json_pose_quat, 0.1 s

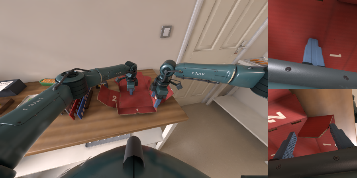R 459 -123 75, -2 13 -99, -100 0 2, 74. L 581 19 15, 1 0 -100, 100 0 1, 0. Base. Head 0 42. Camera 110 0 475, 74 0 -67, 0 -100 0
{"right": {"position": [0.459, -0.123, 0.075], "rotation": [0.041, -0.705, 0.706, 0.054], "gripper": 0.074}, "left": {"position": [0.581, 0.019, 0.015], "rotation": [0.005, 0.706, 0.708, 0.004], "gripper": 0.000}, "base": [0.000, 0.000, 0.000], "head": [0.000, 0.734]}

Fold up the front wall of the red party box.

{"right": {"position": [0.483, -0.122, 0.080], "rotation": [0.047, -0.704, 0.707, 0.051], "gripper": 0.070}, "left": {"position": [0.577, 0.019, 0.002], "rotation": [-0.003, 0.709, 0.706, -0.001]}}
